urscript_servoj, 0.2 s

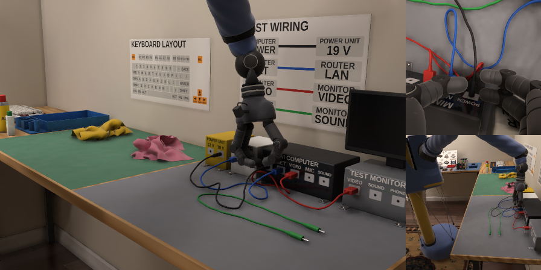R joints -29 116 -3 93 -68 14 41, 532 -850 52, -18 -17 -97, 46 85 -24, 17, tips 0 -20 159, 15 18 160, -15 20 160. Torso joints 656. Base. Camera -515 -972 345, 95 25 -20, 26 -97 1
servoj([-0.5017, 2.0270, -0.0502, 1.6254, -1.1837, 0.2383, 0.7205])
rq_move(227)
set_thumb([0.000, -0.020, 0.159])
set_index([0.015, 0.018, 0.160])
set_middle([-0.015, 0.020, 0.160])
set_torso([0.656])
set_base([0.000, 0.000, 0.0000])

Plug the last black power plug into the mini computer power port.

servoj([-0.3980, 2.0427, -0.1633, 1.6317, -1.1630, 0.3094, 0.8287])
rq_move(228)
set_index([0.015, 0.019, 0.160])
